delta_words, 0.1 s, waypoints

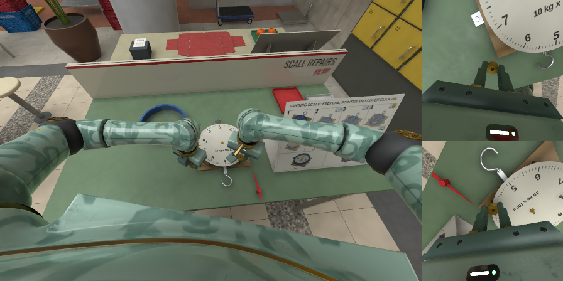R 114 542 261, 0 100 1, -90 0 44, 22. L -72 561 241, 1 100 0, 86 -1 -50, 23. Base. Head 9 58. Camera 632, 0 85 53, 100 0 0

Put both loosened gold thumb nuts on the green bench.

R right 3 down 9 near 56 cw 30 close 22 L left 12 down 54 near 27 cw 14 close 23 B500501500 E504496
